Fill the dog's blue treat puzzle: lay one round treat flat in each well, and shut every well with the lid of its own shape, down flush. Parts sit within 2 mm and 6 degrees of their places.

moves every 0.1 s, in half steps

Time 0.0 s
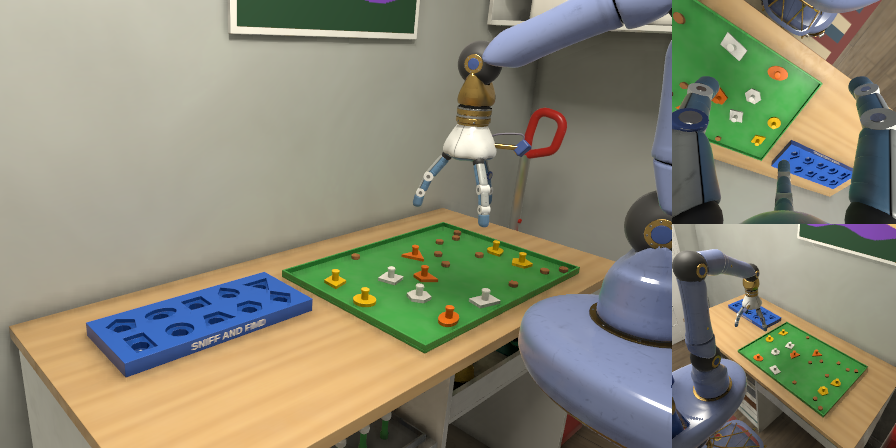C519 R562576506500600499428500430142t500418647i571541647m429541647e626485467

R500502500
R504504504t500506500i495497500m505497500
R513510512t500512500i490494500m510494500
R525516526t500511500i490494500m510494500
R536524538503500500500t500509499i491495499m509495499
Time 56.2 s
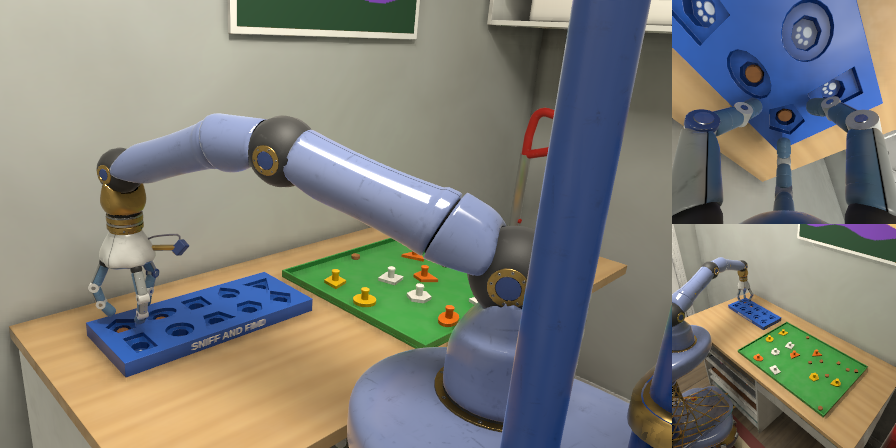C519 R415623484500600500464500407052t500466647i530517646m471517646e485542445

R504486499t500505500i496498500m503498500
Rt500504499i495497499m505497499
Rt500502500i499499500m501499500
Rt500501500m501500500
Rt500504499i495497499m505498499
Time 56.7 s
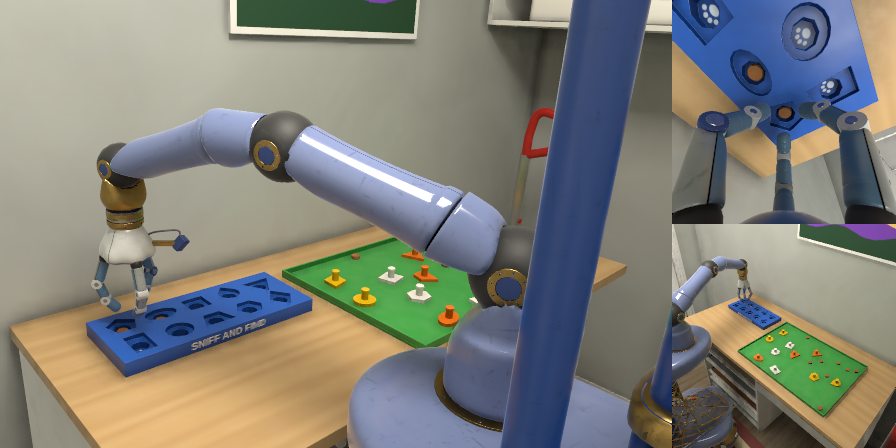C519 R415621484500600501464501407037t500474646i523513646m477513646e485541445

Rt500502500i497499500m502499500
Rt500502499i497499499m503498499 B500499500
Rt500498501i501501501m498501501 B500494500
R503500500t500502499i497498499m503498499 B500487500
Rt500499501i501500501m499501501 B500478500
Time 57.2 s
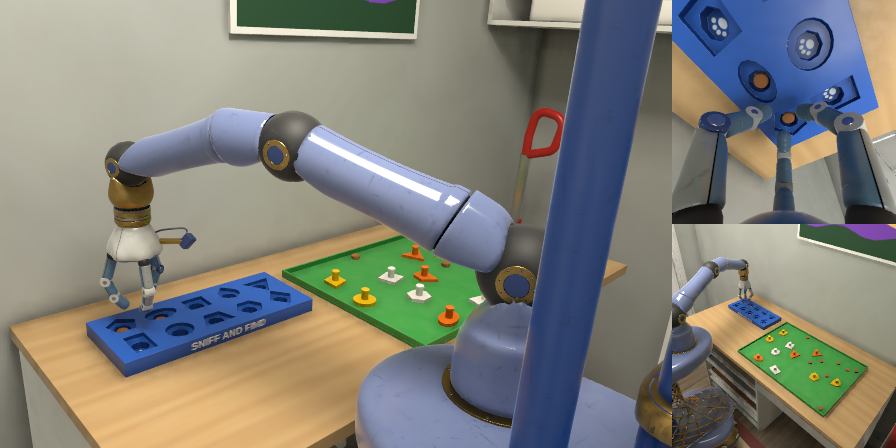C519 R418620486500600501464501407032t500476646i520512646m480512646e487541447

Rt500501500i498499500m502499500 B500471500
Rt500499501i501501501m499501501 B500464501
B500458500
B500451500
B500446500
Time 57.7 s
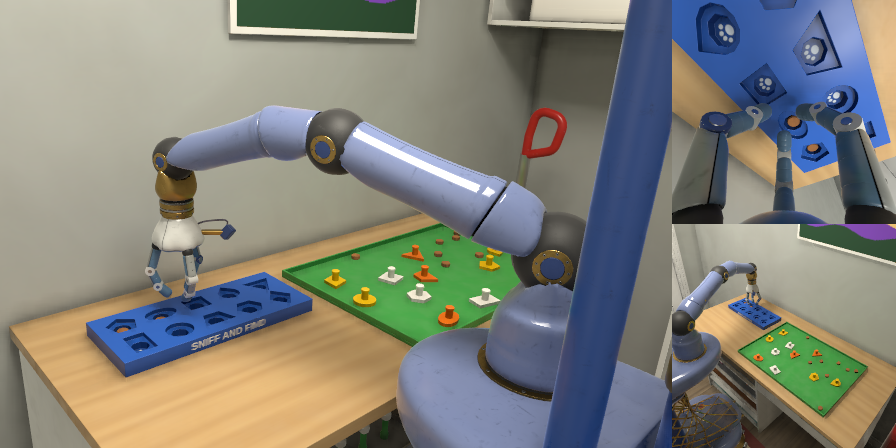C519 R433621500500600501463501407032t500476647i520512647m480512646e502542461

B500440500
B499437500
B499434500
B500431500
B500430500
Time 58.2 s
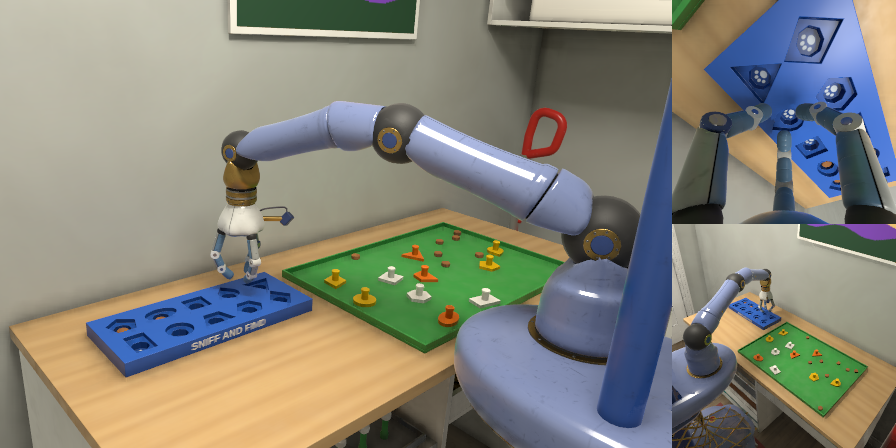C519 R460620526500600501464501407032t500476647i520512647m480512647e527542484

B500430500
B500432500
B500434500
B499437500
B499441500
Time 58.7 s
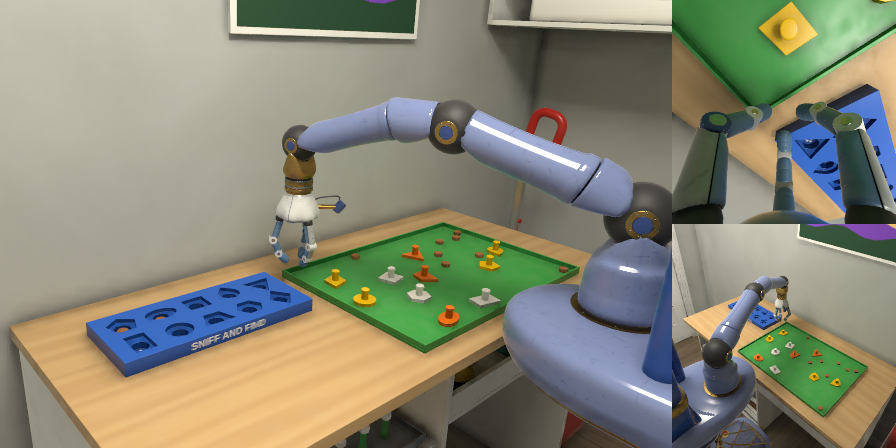C519 R487620550500600501464500407032t500476647i520512647m480512647e553542508

B500447499
B500452500
B500458500
B500465500
B500473500
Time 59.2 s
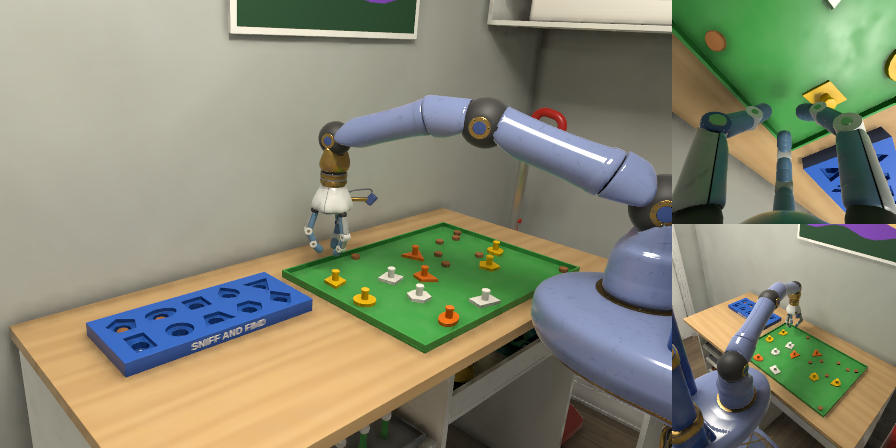C519 R503620565500600501463500407032t500476647i520512647m480512647e571542525

B500480500
B500489500
hold
hold
hold
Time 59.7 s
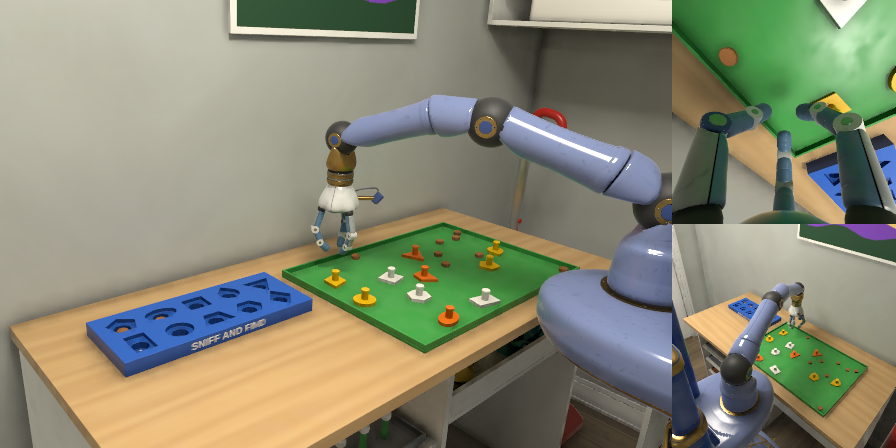C519 R506620568500600501464500407032t500476647i520512647m480512647e575542529

hold
R507502507500504500500
R517502514499508499500
R533500526497514500500
R545500537500520500500
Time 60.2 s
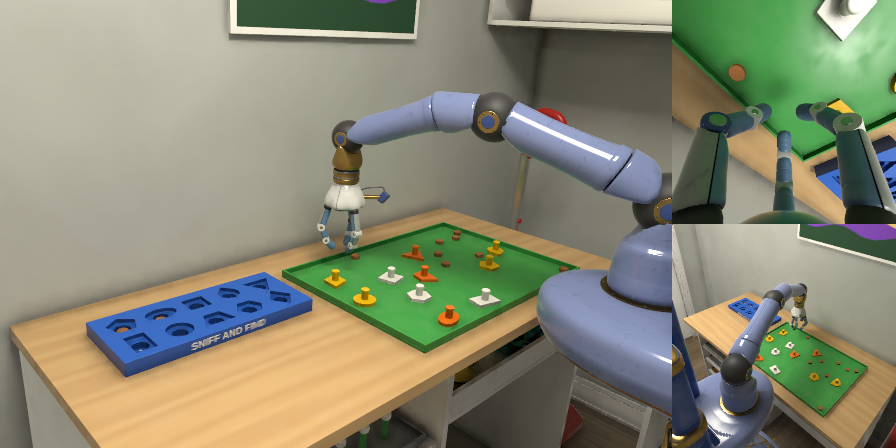C519 R511620572500600500456500410032t500476647i520512647m480512647e577539530

R559502548500528500500
R568502557500532500500
R575500564500534500500
R580500566500536500500
R582502568500538500500
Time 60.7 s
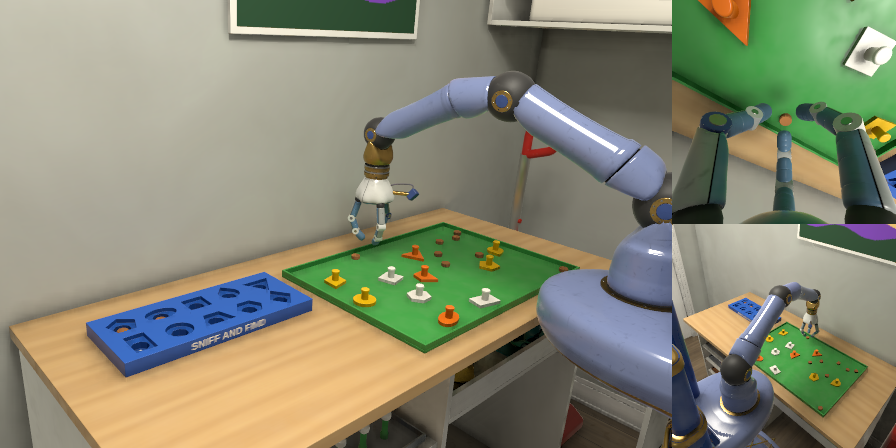C519 R530620588499600500431499428032t500476647i520512647m480512647e585530536

R583502569501538499500
R583502569500538497500
R582502568499538499500e526494525
R581502569500538500500
R581502569500538500500
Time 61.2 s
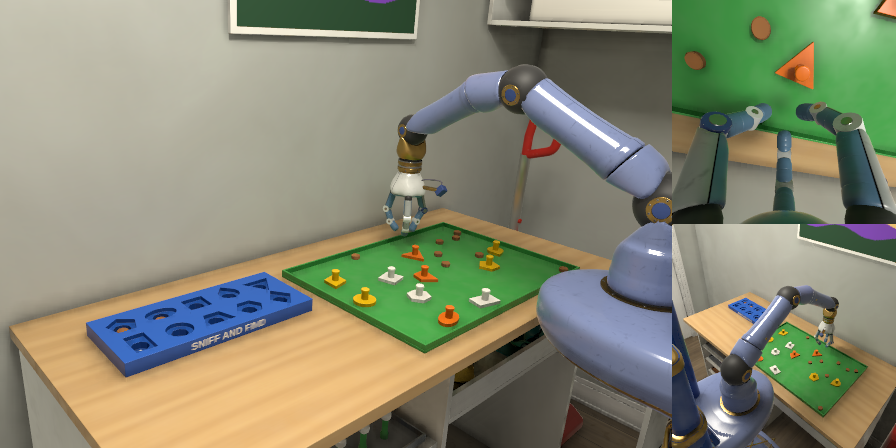C519 R552620606500600500410499456032t500476647i520512647m480512647e593527543

R582502568500538500500
R582502568501538499500
R582502568501538499500
R582502568500538500500
R582502568500538500500
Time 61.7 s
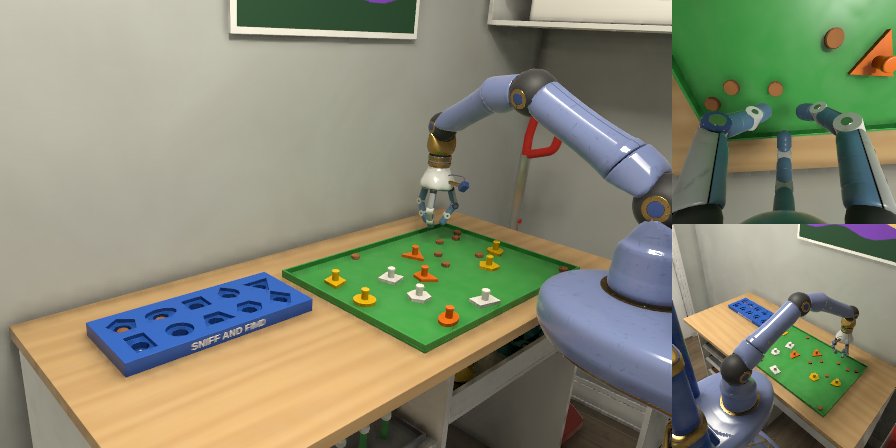C519 R571620622500600500401500487032t500476647i520512647m480512647e601530553

R579504568500536500500
R572506561500534500500
R563506553501530499500
R553508543503524500500
R539512532501518501500
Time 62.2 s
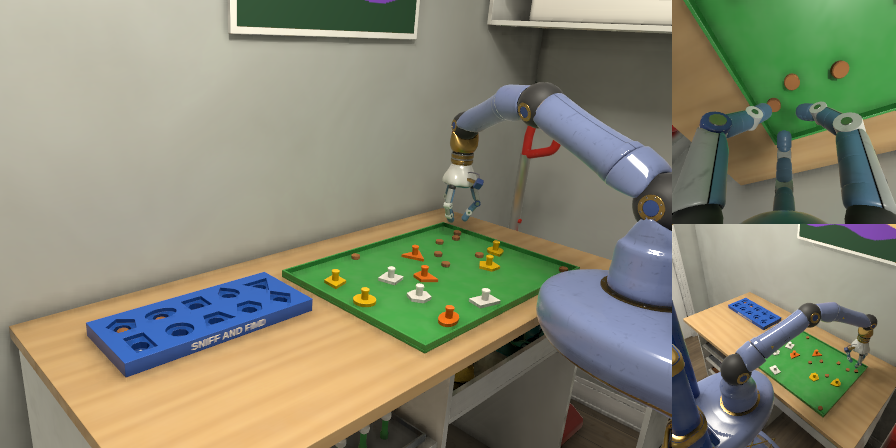C519 R590622638500600500402500518032t500476647i520512647m480512647e610537563

R522516518500510500500
R507518507
R500512500
hold
R500502500
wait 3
R497502500
